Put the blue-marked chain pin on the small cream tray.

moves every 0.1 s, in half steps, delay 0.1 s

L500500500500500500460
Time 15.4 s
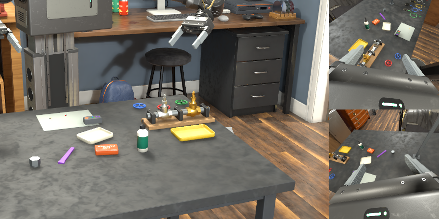C521 R378615662562550439432495427110e273585709 L518622730446558439432512572110e551599831

L491504495502496500460
L476512486504492499460
L457524475506486499460
L440534466508480499473
L428540458510478500500
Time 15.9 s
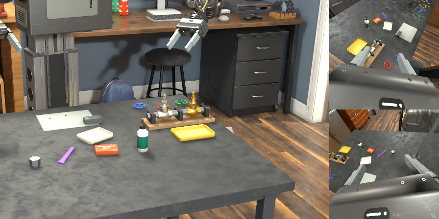C521 R378615662562550439432495427110e273585709 L511626725452561437426509566066e550602827

L418542455510476498500
L414544454512478498500
L412544454510478498500
L412544454510480498500
L414544456510480498500
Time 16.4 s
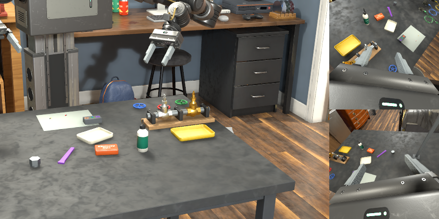C521 R378615662562550439432495427110e273585709 L490637714465568435415505552066e544609808

L413546458510480498500
L413548458510480500500
L413550458510480498500
L415552458510480498500
L415554458512482498500e433496409
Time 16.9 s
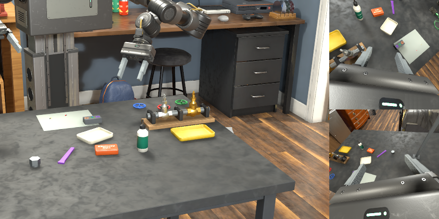C521 R378615662562550439432495427110e273585709 L469649703476574437407502537066e530614784

L419556461512482498500e434494417
L421558461510480498500e421504421
L422564466512480498500e410516427
L428562469512480498500
L438558472510482498500
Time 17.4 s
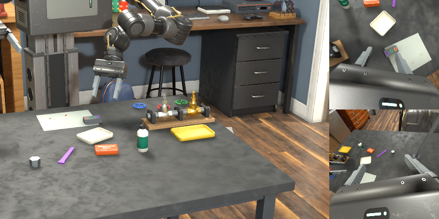C521 R378615662562550439432495427110e273585709 L449664693488581442402500521066e510616765

L451548478508486499500
L466536485506490499500
L481522493504494499500
hold
L498502500
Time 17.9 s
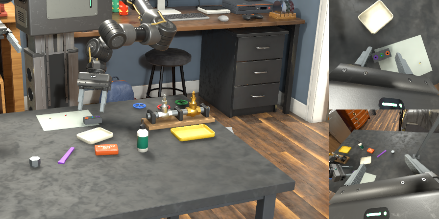C521 R378615662562550439432495427110e273585709 L441672690493584446401500513066e499618760

hold
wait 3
L502508500500500500460
L504516499500500502460
L506520499500500502460
L506518499500500500460
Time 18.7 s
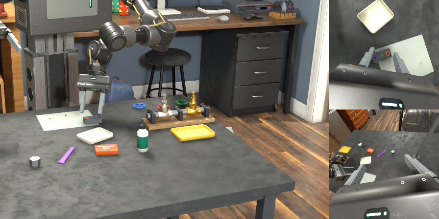C521 R378615662562550439432495427110e273585709 L442675690492584446401499513039e499620761

L502514500
L500508500
L500504500
hold
L502504500
hold
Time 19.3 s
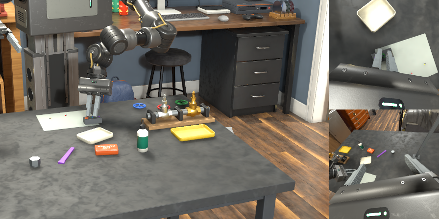C521 R378615662562550439432495427110e273585709 L442677689493583445401500513013e499621761

hold
L500504500500500500487
hold
hold
L500504500
hold
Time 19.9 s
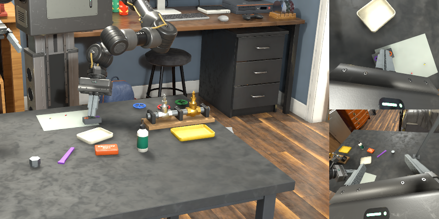C521 R378615662562550439432495427110e273585709 L442677689493583445401500513002e500621762

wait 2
L502498500
L502492500
L502480500
L501472496
L503468478
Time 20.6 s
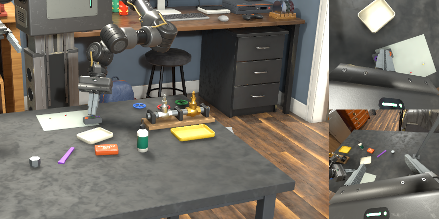C521 R378615662562550439432495427110e273585709 L442674689492583445401500513002e500619761

L507472457
L514480425498498500500
L519492402
L523506392
L523518394496500501500
